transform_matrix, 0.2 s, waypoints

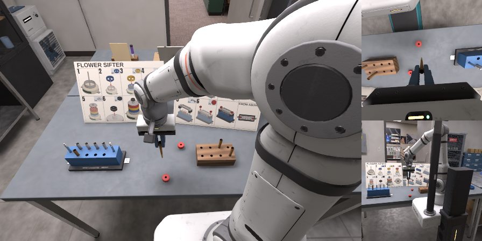R 359 194 188, 0 -1 -100, 4 100 -1, 10. Base. Camera 3 145 684, 68 -4 -73, -6 -100 0
matrix: -0.999 0.041 0.004 0.359 0.041 0.999 -0.008 0.194 -0.005 -0.007 -1.000 0.188; gripper: 0.010
base: 0.000 0.000 0.000

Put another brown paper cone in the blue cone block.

matrix: -0.999 0.041 0.003 0.361 0.041 0.999 0.001 0.249 -0.003 0.001 -1.000 0.191; gripper: 0.008
base: 0.000 0.000 -0.001
